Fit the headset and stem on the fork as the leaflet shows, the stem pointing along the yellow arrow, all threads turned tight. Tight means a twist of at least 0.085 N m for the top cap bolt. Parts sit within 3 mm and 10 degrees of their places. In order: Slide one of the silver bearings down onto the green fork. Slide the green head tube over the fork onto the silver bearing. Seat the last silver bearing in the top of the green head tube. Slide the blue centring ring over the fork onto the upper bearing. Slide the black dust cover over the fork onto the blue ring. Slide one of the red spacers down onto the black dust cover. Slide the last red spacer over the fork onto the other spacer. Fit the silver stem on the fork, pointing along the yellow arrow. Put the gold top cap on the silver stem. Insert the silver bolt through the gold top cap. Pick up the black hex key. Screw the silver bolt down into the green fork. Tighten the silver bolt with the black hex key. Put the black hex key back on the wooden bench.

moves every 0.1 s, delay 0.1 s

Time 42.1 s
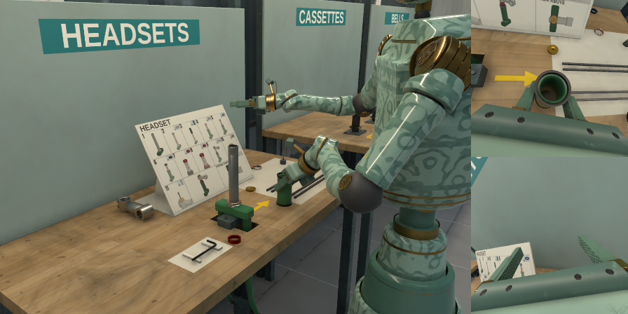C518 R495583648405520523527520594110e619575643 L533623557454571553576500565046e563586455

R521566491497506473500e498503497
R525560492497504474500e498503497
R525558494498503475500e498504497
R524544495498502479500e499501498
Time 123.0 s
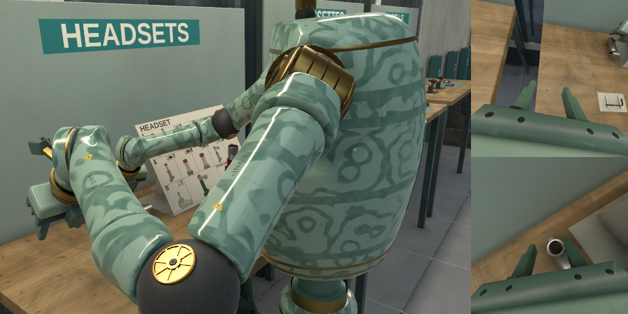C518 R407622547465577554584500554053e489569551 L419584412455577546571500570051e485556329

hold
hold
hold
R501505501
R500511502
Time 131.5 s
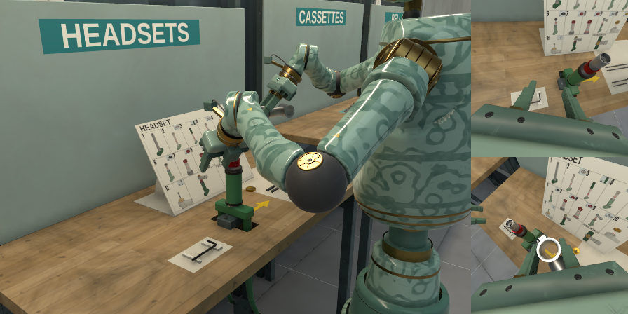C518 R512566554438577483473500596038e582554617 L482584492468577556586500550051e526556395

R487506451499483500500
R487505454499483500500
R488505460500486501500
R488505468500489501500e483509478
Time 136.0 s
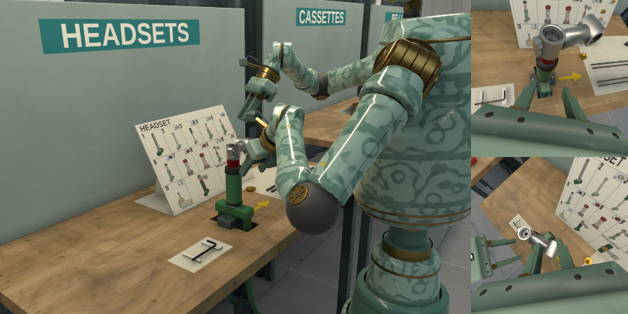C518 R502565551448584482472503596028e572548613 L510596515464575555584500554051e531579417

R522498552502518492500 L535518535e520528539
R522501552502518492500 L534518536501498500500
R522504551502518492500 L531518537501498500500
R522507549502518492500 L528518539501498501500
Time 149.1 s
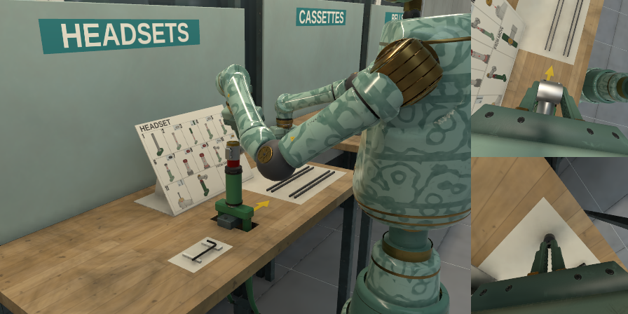C518 R545630655500600500592500538008e608553628 L508585543524591535582500442040e518571466

hold
hold
L500499500
L500496500
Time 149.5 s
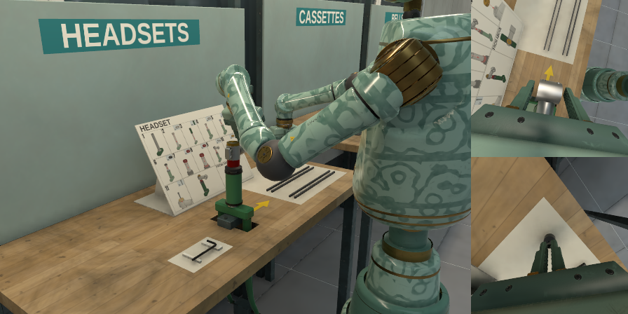C518 R545630656500600500592500538008e608553628 L508585543524591534582500442058e518571466

L501492500
L501485499
L500478499e490486502
L500477500
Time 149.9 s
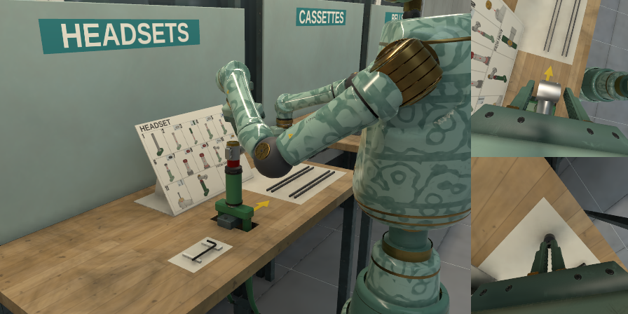C518 R545630656500600500592500538008e608553628 L508580543524591534582500442058e515567466

L501482501
L501489500
hold
hold
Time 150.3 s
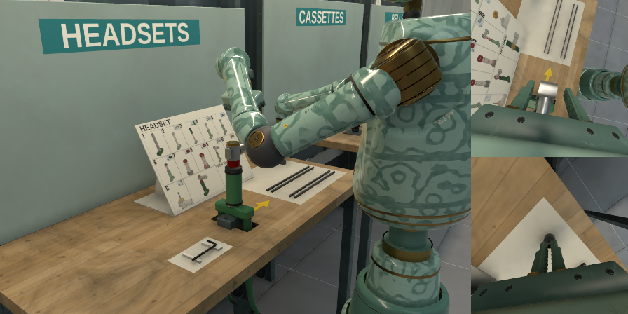C518 R545630656500600500592500538008e608553628 L508573543524591534582500442058e513563466

hold
R500493500 L498497496499493498460
R500484499 L496495491497485496460
R497474493500497500500 L493493484494473493470
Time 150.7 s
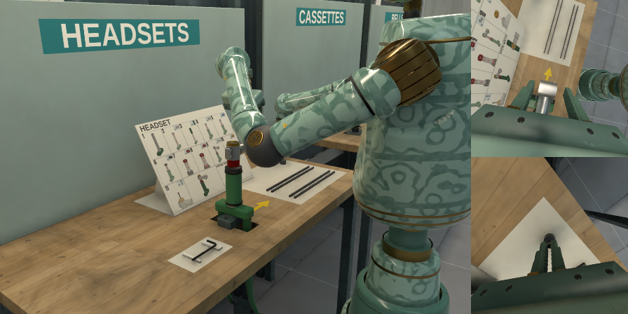C518 R545628656500600500592500538008e609551629 L507573542524591535586498449028e511562464

R493469486500494500500 L490492478492463490500
R486472474500488500500 L488492476491458489500e486487471
R479477463500482500500 L488493476491456488500e488487471
R476481459500480499500 L489495477493456488500e490487470
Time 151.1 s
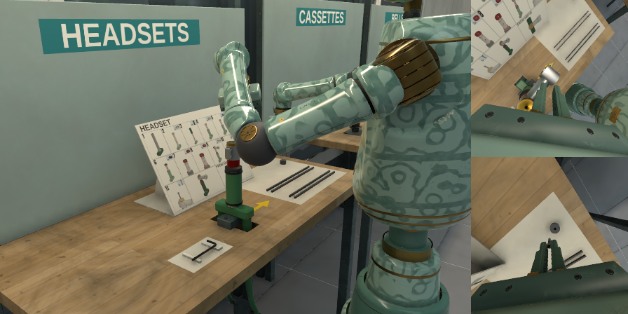C518 R539615645499600500584500554008e609548630 L503570531516592536597478512013e506556451

R476481458500480499500 L489497477494456488500e493488470
R476480457499480500500 L489499478494455488500e495489472
R476481457499480500500 L489500479495455488500
R476481457500479500500 L490502480496455487500
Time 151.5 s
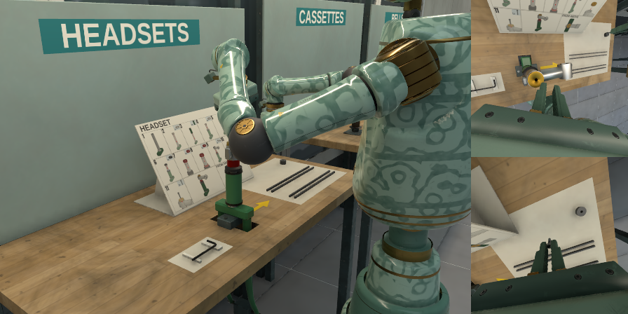C518 R530608628500600500567500575008e601548628 L499569523509593536568468565013e504551438

R476481457500480500500 L490504480497455487500
R477481457500480500500 L490506481498455487500
R478481457500480500500 L491507482499455487500e503497477
R478481458500480500500 L492508482499456487500e504499479
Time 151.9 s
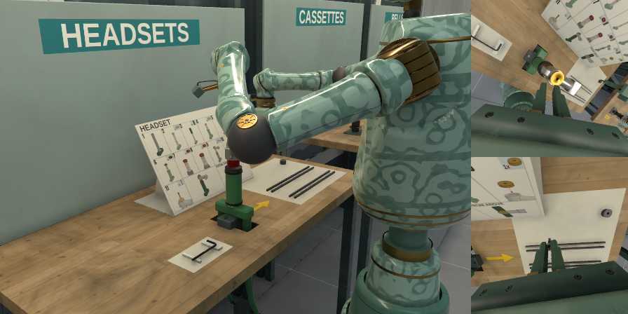C518 R520600609500600501540500592008e589547624 L494571514502593537503463593013e504548427

R478481458499480500500 L492510482500456487500
R478480457499480500500 L491511483501455488500
R479480457500480500500 L492512484501455488500
R479481457500480501500 L493513484503456487500
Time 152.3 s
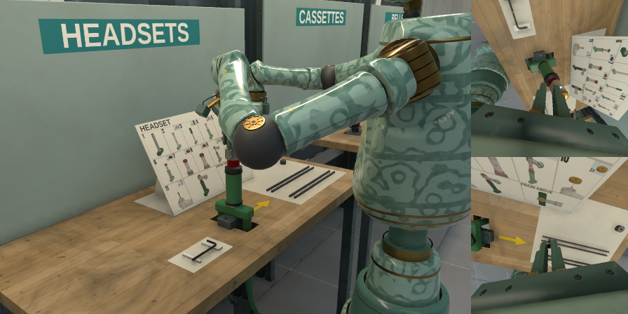C518 R511591590500600500510500599008e575544617 L491576506494593537438468571013e507547418

R479481456500479501500 L492515484504455487500
R481481456500479500500 L492516485504456488500
R481480456500480500500 L492518486505455488500e509506486
R482480456500480501500 L493519486506456487500e510508486
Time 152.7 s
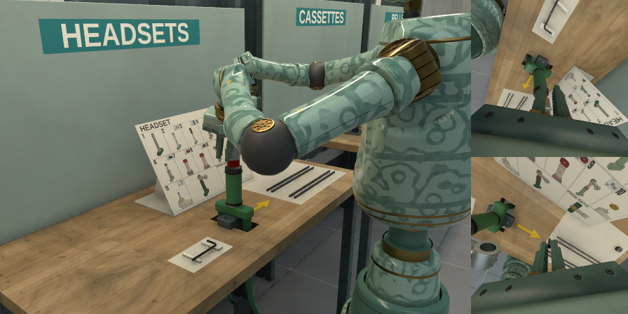C518 R502583570500600500478500598008e562540605 L488583500487592536403481512013e511549410

R483480455500480501500 L494519486507456488500e510507487
R484481454499479500500 L494520487508455488500
R486481454499479500500 L494521488509456488500
R488481454500479501500 L494523488510456488500
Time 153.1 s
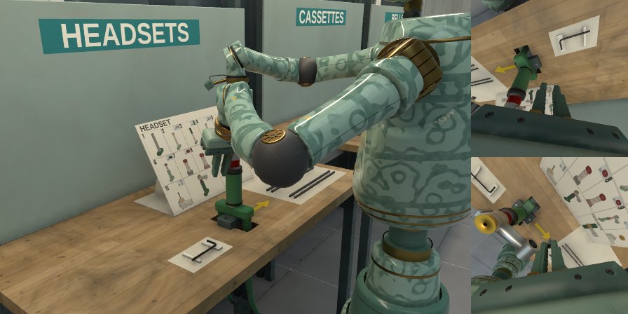C518 R495573547501600500445501583008e551535590 L484594493478591534421504439013e516552405

R491482454500480501500 L494524488510457489500
R496484456500481501500 L494525488511456488500
R500489462500484501500 L494525489513456489500
R501497475500489500500 L495526490514457489500
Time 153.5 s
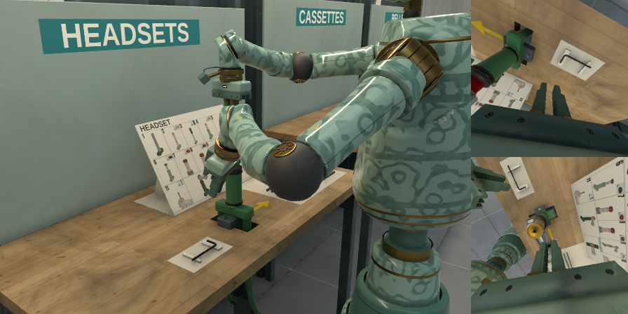C518 R493567530500600500425500566008e545530575 L482603488472590533470524408013e521557401

R502504487500495500500 L496527490514457489500
L495528490514457489500
R501501499 L495529491515459490500
R500500500 L496529492515461491500
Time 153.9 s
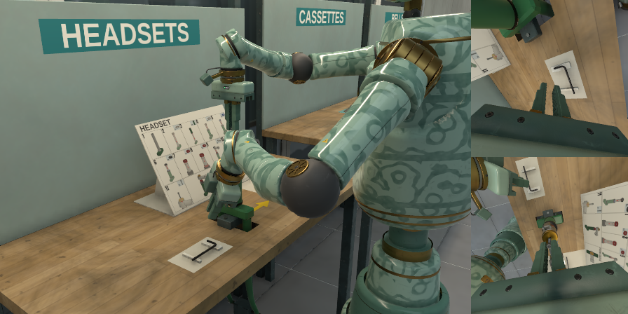C518 R493568524500600500421500561008e545531572 L480616484465588532535544417013e528564400

L497529493514465491500
L498525495509479495500
L500520498503493499500
L500511499
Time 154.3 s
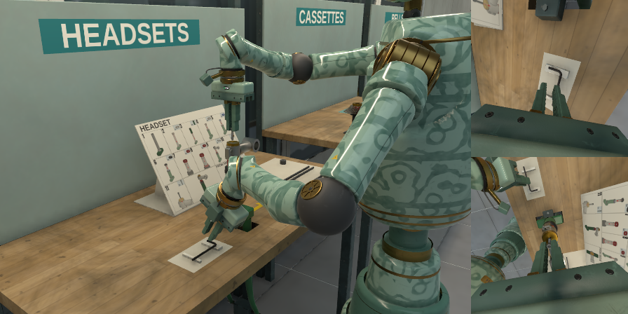C518 R493568524500600500421500561008e545531572 L479628481460587531569550447013e533570401

hold
hold
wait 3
R501500501
hold
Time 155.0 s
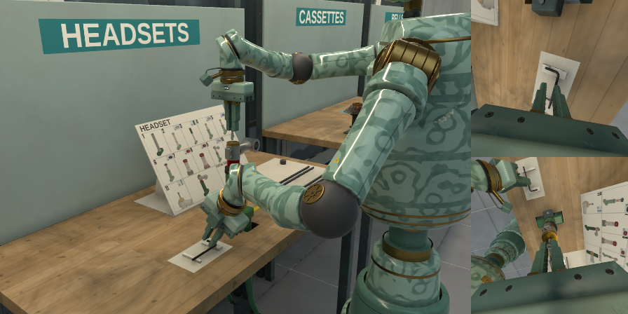C518 R493568524500600500421500561008e545532572 L479630481460586531569550447013e533570401

hold
hold
R501502500 L502506498
R502504501 L504513497
R502505501 L502514499
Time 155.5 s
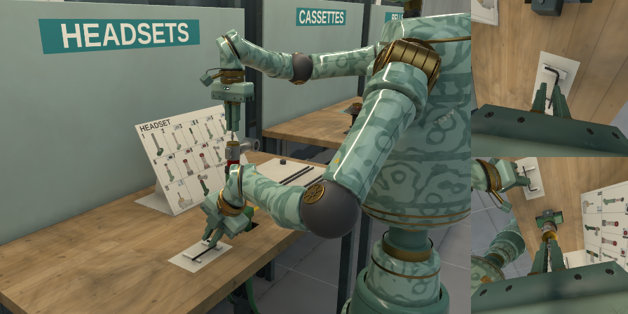C518 R494569525500600500421500561008e545532573 L479632481460586531569550448013e534571401

R501506500 L499511502
R500508500 L499506502
R500510500 L500502501500500500487
R500509500
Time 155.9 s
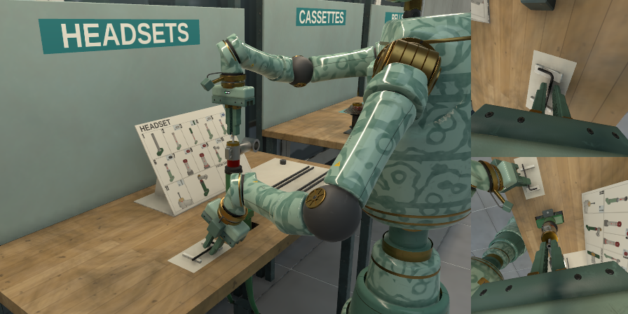C518 R494572525500600500421500561008e545535573 L479635481460586531569550447012e535573402

R500508500
R500506500 L500501500
R500504500
hold
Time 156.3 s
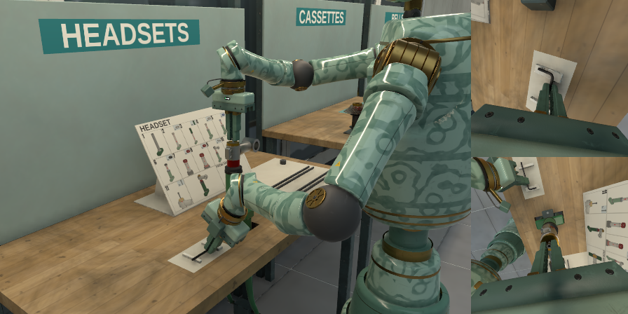C518 R494576525500600500421500561008e546537573 L479635481460586531569550448004e535573402

hold
R500500500500523500500e500499502
R501501500499546499500
R500501500499554499500
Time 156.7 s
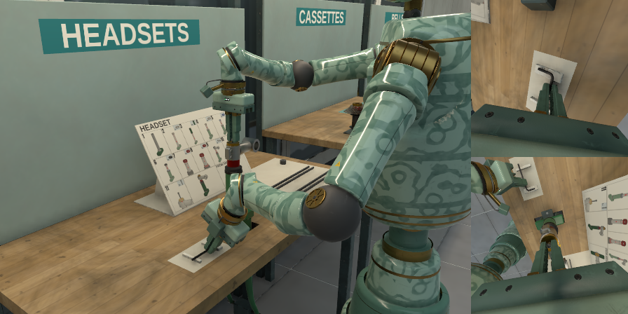C518 R494576525500600500438500578008e545536574 L479635481460586531569550448004e535573402

R500501500500555499500
R500501501500554499500
R500501501500554499500
R500501501500555499500
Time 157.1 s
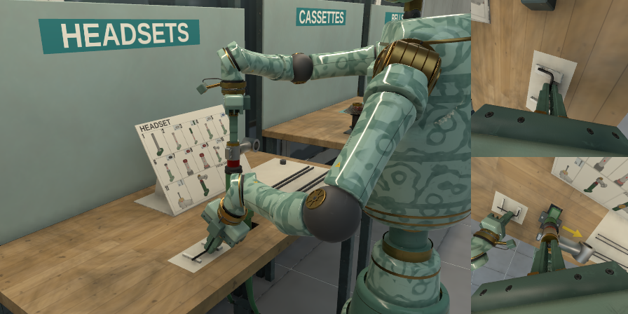C518 R494576524499600500516500599008e545529575 L479635481460586531569551448004e535573402

R501501501500555499500
R501501502500555499500
R501501502500555498500
R501502502500554498500
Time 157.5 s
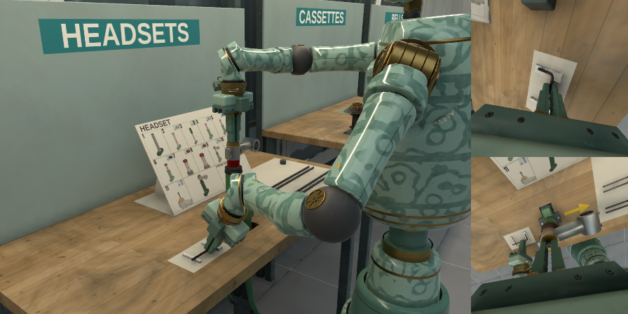C518 R493576524499600500584501554008e545523576 L479635481460586531569551448004e535573402

R502502502500554499500
R502502502500555499500
R503502502500555498500
R503502502500555498500
